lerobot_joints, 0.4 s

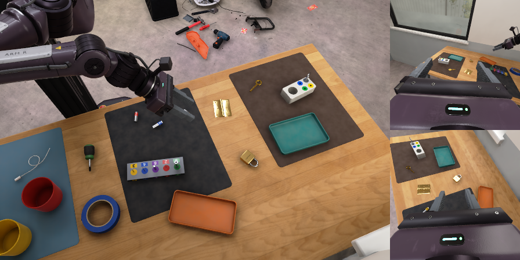R joints 70 134 -72 141 -40 -14 -75, 369 -487 1100, 69 -25 -68, -18 -97 17, 49. L joints 24 55 -19 122 -36 11 -113, 509 61 1181, 43 -90 -10, -90 -43 2, 110. Torso joints 766. Camera 305 -899 1740, 9 47 -88, 97 -22 -2
{"right_j1.pos": 69.7, "right_j2.pos": 133.6, "right_j3.pos": -72.4, "right_j4.pos": 140.9, "right_j5.pos": -39.9, "right_j6.pos": -14.0, "right_j7.pos": -74.5, "right_grip.pos": 44, "left_j1.pos": 23.8, "left_j2.pos": 54.5, "left_j3.pos": -19.2, "left_j4.pos": 121.7, "left_j5.pos": -35.9, "left_j6.pos": 11.1, "left_j7.pos": -113.1, "left_grip.pos": 100, "t1.pos": 766.3}

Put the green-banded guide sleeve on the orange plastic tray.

{"right_j1.pos": 65.3, "right_j2.pos": 130.6, "right_j3.pos": -81.6, "right_j4.pos": 137.9, "right_j5.pos": -38.6, "right_j6.pos": -21.1, "right_j7.pos": -63.8, "right_grip.pos": 30, "left_j1.pos": 23.6, "left_j2.pos": 54.6, "left_j3.pos": -19.2, "left_j4.pos": 121.9, "left_j5.pos": -35.7, "left_j6.pos": 11.1, "left_j7.pos": -113.1, "left_grip.pos": 100, "t1.pos": 766.3}
